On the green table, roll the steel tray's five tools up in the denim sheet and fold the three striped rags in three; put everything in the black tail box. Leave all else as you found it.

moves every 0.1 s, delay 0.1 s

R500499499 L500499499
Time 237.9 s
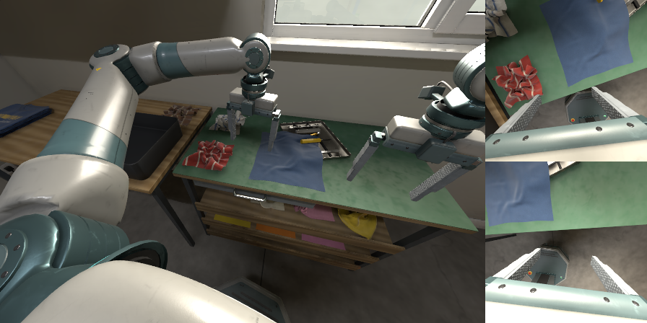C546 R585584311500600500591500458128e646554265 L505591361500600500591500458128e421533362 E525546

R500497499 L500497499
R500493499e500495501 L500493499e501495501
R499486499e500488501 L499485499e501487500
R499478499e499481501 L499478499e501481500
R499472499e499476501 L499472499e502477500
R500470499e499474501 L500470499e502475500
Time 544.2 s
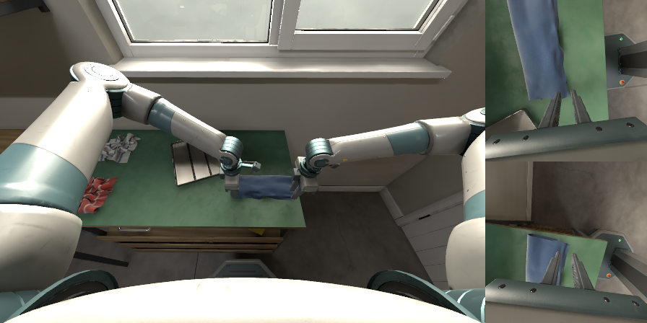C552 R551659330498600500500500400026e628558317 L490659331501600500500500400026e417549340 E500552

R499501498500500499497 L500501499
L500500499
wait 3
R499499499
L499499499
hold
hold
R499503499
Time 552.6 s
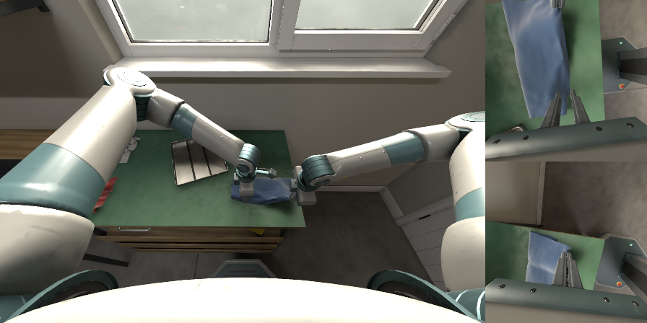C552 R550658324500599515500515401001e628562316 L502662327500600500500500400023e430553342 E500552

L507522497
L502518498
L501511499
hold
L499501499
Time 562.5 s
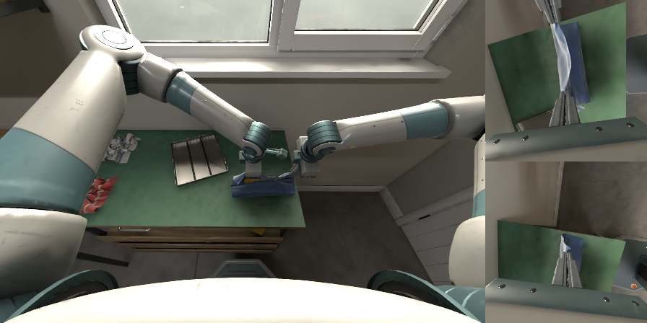C552 R550637344500597525500525403001e630547316 L506638345500597526500526403002e433534341 E500552

R500489503 L499487501
R500489503501500500500 L499486502
R499490503 L499487502
R499491502 L499488501
R499492502 L499491501
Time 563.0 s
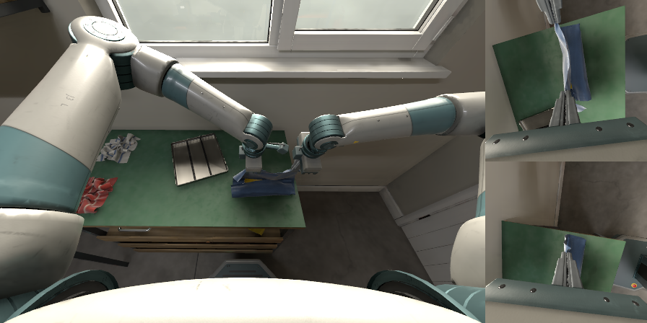C552 R550633345500597526500526403001e630544315 L506633346500597526500526403002e431530340 E500552

R499494501 L499493500
L499495500
hold
R499498499
hold
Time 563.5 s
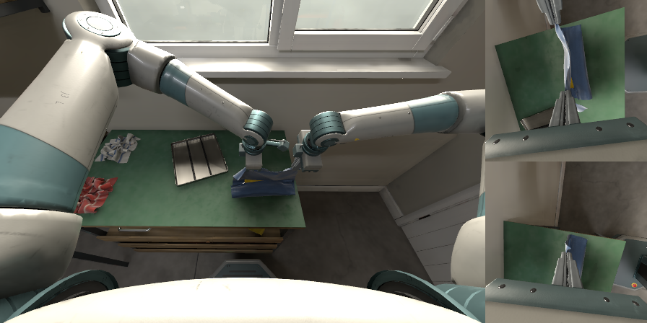C552 R550632346500597526500526403001e630544315 L506631346500597526500526403002e431528340 E500552

hold
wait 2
R499497499 L499497499
R499495499 L499495499
R499492499 L498492499
R499491499 L498490498
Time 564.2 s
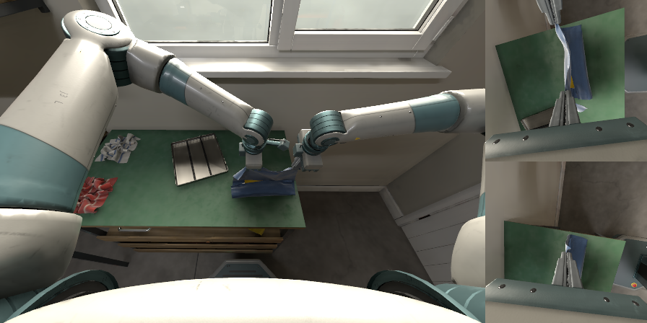C552 R550631346500597526500526403001e630543315 L506630346500597526500526403002e431528340 E500552

R499490499 L498489498
R499491499 L499490499e500492498
R499493499 L499492499
R499494499 L499494499
hold
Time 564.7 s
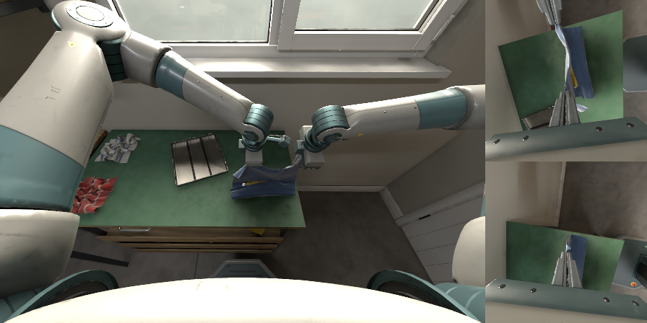C552 R550628346500597526500526403001e631541314 L506627346500597526500526403002e430525339 E500552

L499497499
hold
hold
hold
hold
hold
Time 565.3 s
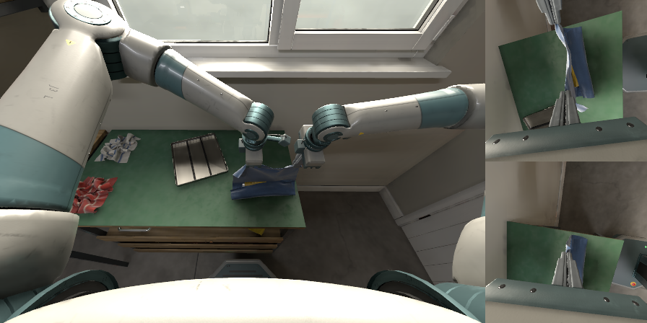C552 R550627346500597526500526403001e631541314 L506626346500597526500526403002e430524339 E500552

hold
hold
hold
hold
hold
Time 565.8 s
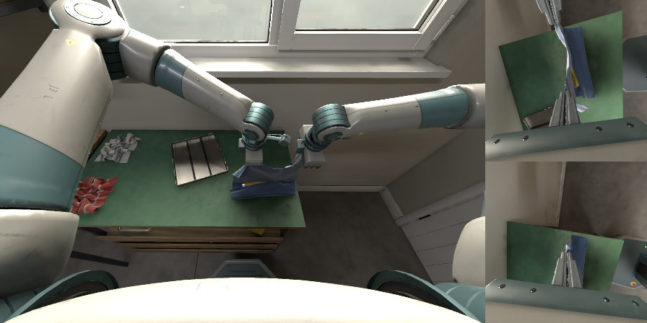C552 R550627346500597526500526403001e631541314 L506626346500597526500526403002e430524339 E500552

hold
hold
hold
hold
hold
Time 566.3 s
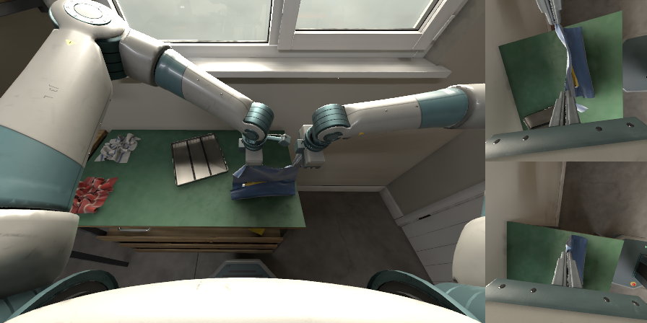C552 R550627346500597526500526403001e631541314 L506626346500597526500526403002e430524339 E500552

hold
hold
hold
hold
hold
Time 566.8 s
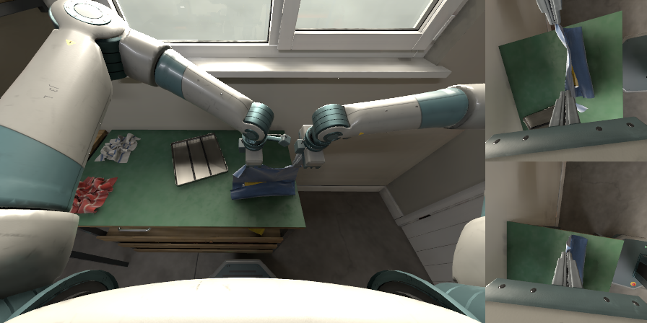C552 R550627346500597526500526403001e631541314 L506626346500597526500526403002e430524339 E500552

hold
hold
hold
hold
hold
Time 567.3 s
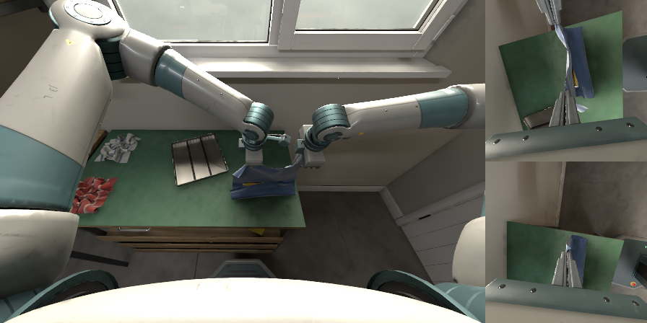C552 R550627346500597526500526403001e631541314 L506626346500597526500526403002e430524339 E500552

hold
hold
hold
hold
hold
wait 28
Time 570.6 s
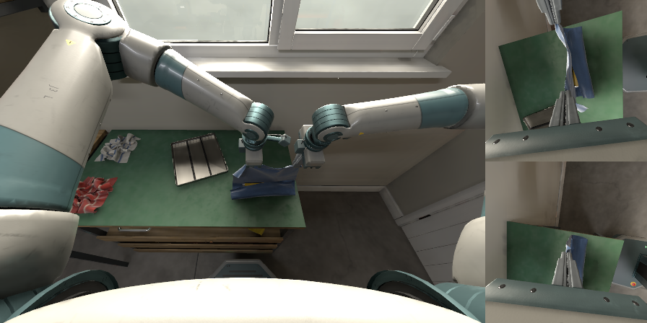C552 R550627346500597526500526403001e631541314 L506626346500597526500526403002e430524339 E500552

hold
hold
hold
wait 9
R499501492497500499500 L499501491497500500500
R499504483494500499500 L499504482493500500500
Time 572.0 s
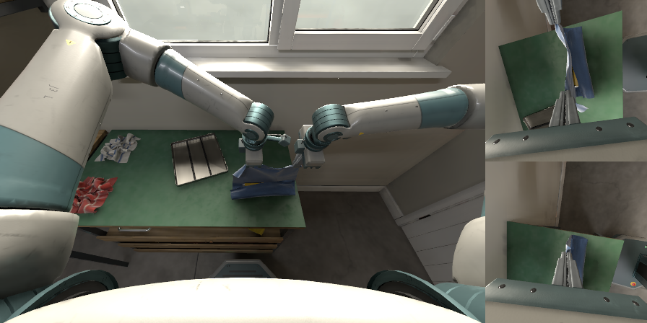C552 R550627346500597525500525403001e631541314 L506626346500597525500525403002e430524339 E500552

R499509473489500500500e499500501 L499509471488500500500
R499512466485500500500 L498513463485500500500
R499516463484500500500 L498516460483500500500
R499519463484500500500 L499519461484500500500
R499522464486500500500 L499522463485500500500e501524504
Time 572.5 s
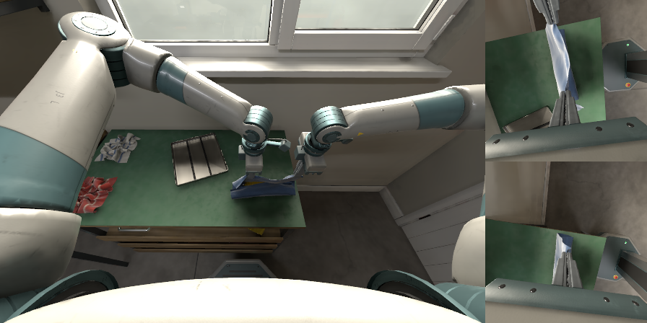C552 R550631335500600509500509400001e630541315 L506631334500600509500509400002e429529340 E500552

R499525466487500500500 L499525464487500500500
R499528468488500500500 L499528466488500500500
R499530471489500500500 L499530469489500500500
R499532475492500500500 L498533473492500500500
R499533478495500500500e496520503 L498534477495500500500
